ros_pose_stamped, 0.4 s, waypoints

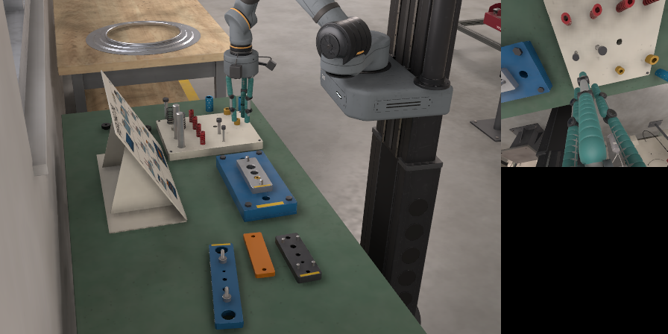R 358 -177 99, 0 1 -100, 57 -82 -1, 30. Base. Camera 685 1518 879, -18 -86 -48, -98 20 1
pose: {position: {x: 0.3576, y: -0.1773, z: 0.0993}, orientation: {x: -0.954, y: -0.299, z: 0.001, w: 0.004}}
gripper: {position: 0.0299}
base: {forward: 0.0000, left: 0.0000, turn_left: 0.000}

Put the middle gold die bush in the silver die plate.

pose: {position: {x: 0.3531, y: -0.2739, z: 0.0874}, orientation: {x: -0.954, y: -0.299, z: -0.003, w: 0.003}}
